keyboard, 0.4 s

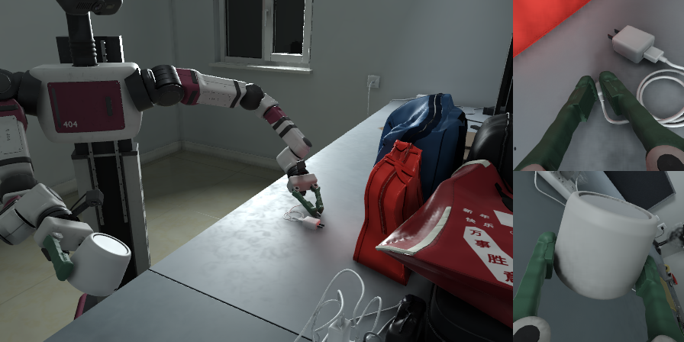R -266 385 534, 70 23 -68, -49 -55 -68, 86. L 179 524 1029, 33 45 -83, -93 0 -37, 5. Camera 1291, 0 36 93, 100 -1 0

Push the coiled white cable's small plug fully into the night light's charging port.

R> d2 w3 i1 q1 x9 L> r5 x5
